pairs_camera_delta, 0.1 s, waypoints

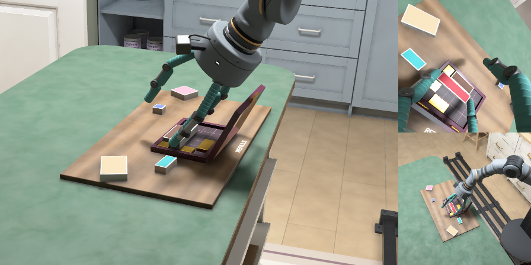R -46 -23 1124, -56 64 53, -74 -67 3, 102. Camera 494, 4 -91 -41

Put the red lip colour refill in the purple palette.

position x=+0 y=+5 z=+2 rotation rx=-0.1 ry=+0.3 rz=+0.4 grip=-3
